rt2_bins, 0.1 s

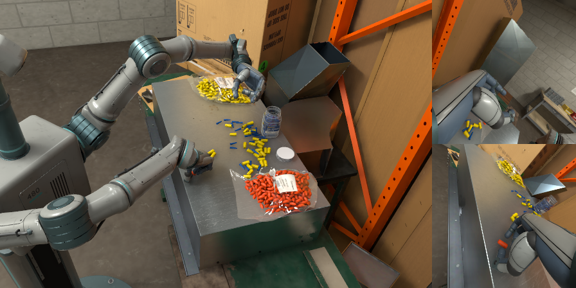R 346 352 -3, 0 0 -100, -3 100 0, 11, tips 18 27 104, 18 69 105, 6 36 86, -9 31 78, -18 32 70. L 430 490 251, 11 -96 -25, -99 -11 -1, 19, tips 15 -21 122, 16 -74 123, 6 -36 87, -9 -31 78, -18 -32 71. Camera 769 -343 873, -34 66 -67, 87 49 5

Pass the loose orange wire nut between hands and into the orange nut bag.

0 128 126 128 128 128 128 237 128 132 128 129 124 127 128 128 128 128 128 128 128 128 128 128 128 128 128 128 128 203 128 128 128 128 128 128 128 128 128 128 128 128 128 128 128
